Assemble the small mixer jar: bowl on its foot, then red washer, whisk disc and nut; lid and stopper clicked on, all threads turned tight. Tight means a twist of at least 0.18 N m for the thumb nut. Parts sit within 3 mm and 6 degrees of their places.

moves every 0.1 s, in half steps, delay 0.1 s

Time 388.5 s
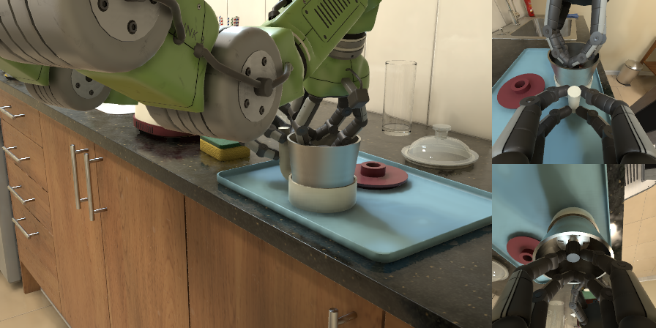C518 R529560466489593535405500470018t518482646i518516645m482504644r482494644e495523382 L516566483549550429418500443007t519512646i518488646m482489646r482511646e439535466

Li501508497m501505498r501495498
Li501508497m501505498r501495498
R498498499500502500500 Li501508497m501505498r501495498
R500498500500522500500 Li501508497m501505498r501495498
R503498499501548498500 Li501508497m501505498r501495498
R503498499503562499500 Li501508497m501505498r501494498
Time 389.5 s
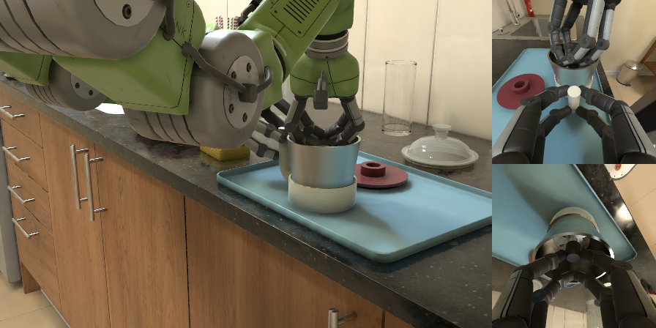C518 R530560466507593537402500518018t518482646i518516645m482504644r482494644e492524378 L516566483549550429418500443007t519511646i518488646m482489646r482511646e439535466

R499498497500500500500t500522490 Li501508496m501505498r501495498
R499498497 Li501508496m501505498r501495498
Li501508497m501505498r501494498
Li501508497m501505498r501494498
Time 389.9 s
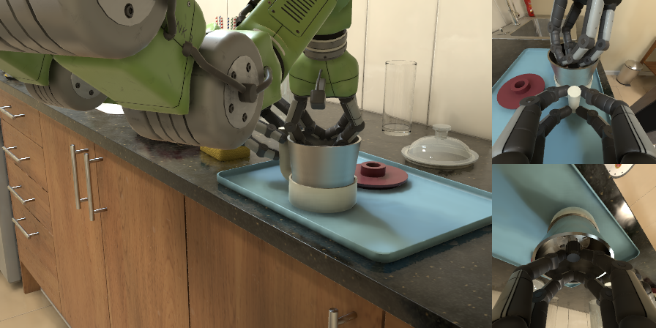C518 R531560466507593537402500518018t518482646i518516645m482504644r482494644e492524378 L516566483549550429418500443007t519512646i518488646m482490646r482511646e439535466

Li501508497m501505498r501494498
Rt500519492i500473487m500477486r500522487 Li501508497m501505498r501494498
Rt500508497i500488496m500490495r500510495 Li501508497m501505498r501494498
Rt500499500i500500501m500500501r500500501 Li501508497m501505498r502494498
Rt500499500i500501500m500501500r500499500 Li501508497m501505498r502494498
Rt500499500i500501500m500501500r500499500 Li501508497m501505498r502494498
Rt500499500i500502499m500502499r500499499 Li501508497m501505498r502495498
Rt500496500i500504500m500504500r500496500 Li502508497m501505498r502495498
Rt500495500i500505500m500512501r500489501 Li502508497m501505498r502495498
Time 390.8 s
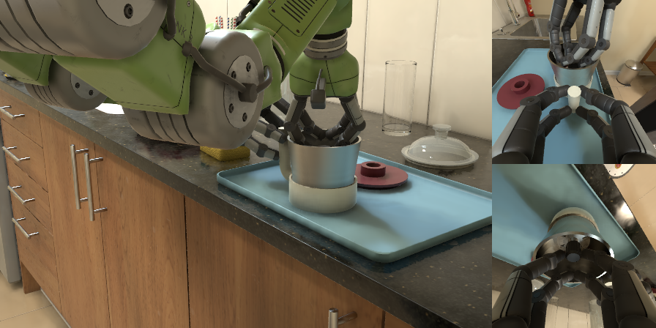C518 R531560466507593537402500518024t518479646i518520646m482507645r482492645e492524378 L516566483549550429418500443007t519512646i518488646m482489646r482511646e439535466

Rm500514501r500488501 Li502508497m501505498r502495498
Rt501500500i500501500m500512501r500490501 Li502508496m501505498r502495498
Rt500502500m500507501r500494501 Li502508496m501505498r502495498
R496484498500492500500 Li502508496m501505498r502495498
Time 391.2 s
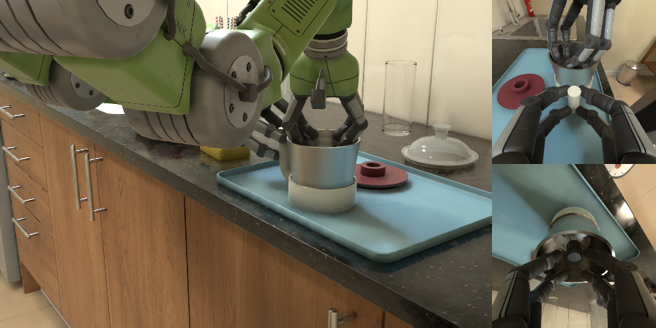C518 R531560466507593537402500518032t518476646i518523646m482520646r482480646e492524378 L516566483549550429417500443007t519512646i518488646m482489646r482511646e439535466

R496468495500478500500i500500501 Li502508497m501505498r502495498
R496466495500454500500e516500517 Li502508497m501505498r502495498
R494478494500428500500e523500526 Li502508497m501505498r502495498
R494488494500414500500e527492530 Li502508497m501505499r502495499
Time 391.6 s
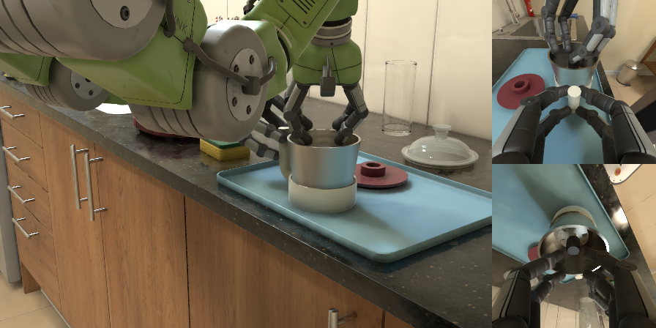C518 R530555466498593537400500493030t518477646i518523647m482522647r482478646e495523381 L516566483549550429418500443007t519511646i518488646m482489646r482511646e439536466

R492496494500412500500e530484534 Li502508497m501505499r502495499
R492506494499410502500 Li502508497m501505499r502495499
R494510494500410500500 Li502508497m501505498r502495498
R495512497500412500500 Li502508497m501505498r502495498
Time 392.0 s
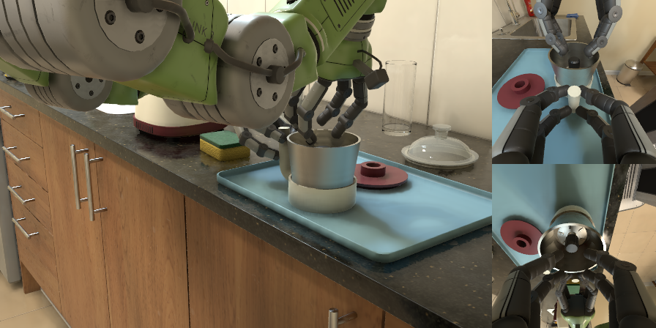C518 R528555464475593528425500434030t518477646i518523647m482522647r482478646e501520388 L516566483549550429418500443007t519512646i518488646m482489646r482511646e439535466

R495516497498414499500 Li502508497m501505498r502495498
R496518498498436499500 Li502508497m501505498r502495498
R496520498500466500500t500501500i500497499m500498500r500501500 Li502508497m501505498r502495498
R496514498t500504500i500494499m500495500r500504500 Li502508497m501505498r502495498
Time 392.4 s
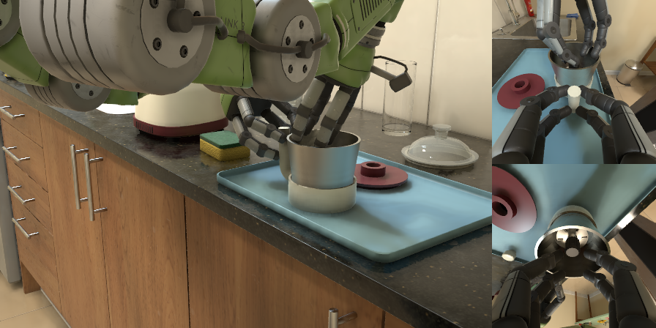C518 R527558464464593511469500405030t518477646i518523647m482522647r482478646e506517395 L516566483549550429418500443007t519512646i518488646m482489646r482511646e439535466

Li502508497m501505498r502495498
R499498497501500498500t500504500i500495500m500495500r500504500 Li502508497m501505498r502495498
Rt500499500i500501500m500495500r500504500 Li502508497m501505498r502495498
R499500497500500500500i500501500m500495500r500504500 Li502508496m501505498r502495498
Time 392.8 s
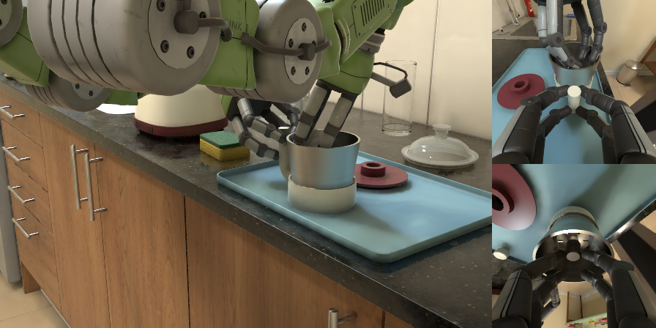C518 R527560464464593511472500404023t518480647i518519647m482517647r482482646e506518395 L516566483549550429418500443007t519512646i518488646m482489646r482510646e439535466

Rm500495500r500504500 Li502508496m501505498r502495498
Rm500495500r500504500 Li502508496m501505498r502495498
Rr500504500 Li502508497m501505498r502495498
Rt500505499i500493498m500494498r500506498 Li502508497m501505498r502495498
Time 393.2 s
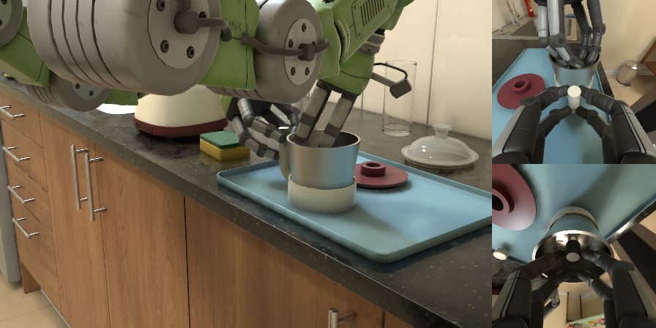C518 R527560464464593511472500404026t518478647i518520647m482511647r482487646e506518395 L516566483549550429418500443007t519512646i518488646m482489646r482511646e439535466

Rt500524489i500466483m500469481r500531482 Li502508497m501505498r502495498
Rt500539476i500449461m500453458r500547460 Li502508497m501505499r502495499
Rt500544468i500445449m500452449r500548451 Li502508497m501505499r502495499
Ri500446450m500453451r500547453 Li502508497m501505498r502495498
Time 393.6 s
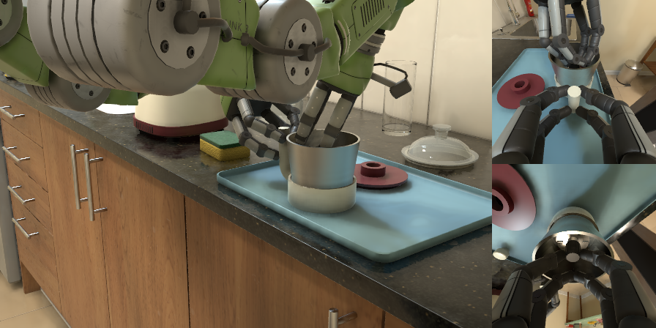C518 R527560464464593510472500404018t518482645i518516645m482504643r482495643e506518395 L516566483549550429417500443007t519512646i518488646m482489646r482510646e439535466

Rt501542470 Li502508497m501505498r502495498
Li502508497m501505498r502495498
Li502508497m501505498r502495498
Li502508497m501505498r502495498
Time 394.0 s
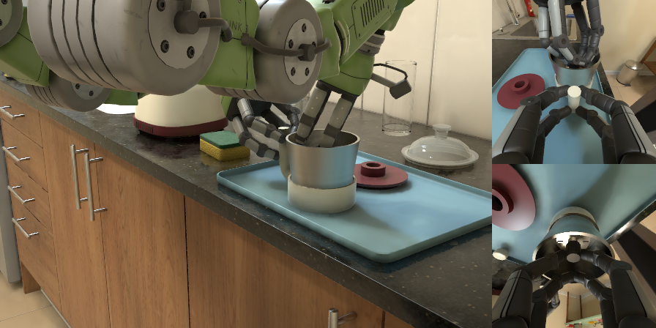C518 R527560464464593510472500404017t519483644i518516645m482503643r482495642e506518395 L516566483549550429417500443007t519511646i518488646m482489646r482510646e439535466

Li502508497m501505498r502495498
Li502508497m501505498r502495498
Li502508497m501505498r502495498
R499496497500502500500 Li502508497m501505498r502495498
R500496500500522500500 Li502508497m501505498r502495498
R502498501500548500500e485510476 Li502508497m501505498r502495498
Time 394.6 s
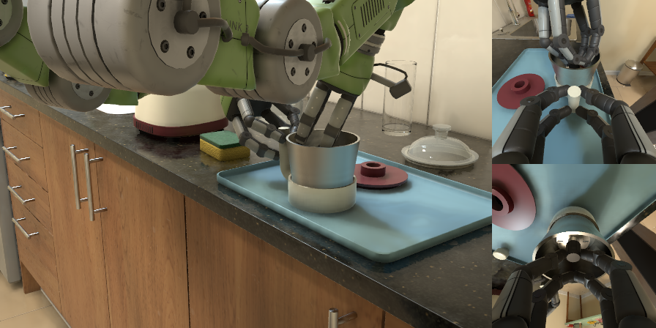C518 R527560464464593511470500405017t520483644i518516645m482503643r482495642e505518395 L516566483549550429418500443007t519511646i518488646m482489646r482510646e439535466

R502498501501564498500 Li502508497m501505498r502495498
R502498501501566498500 Li502508497m501505498r502495498
R502496501500566500500 Li502508497m501505498r502495498
R502496501500566500500 Li502508497m501505498r502495498
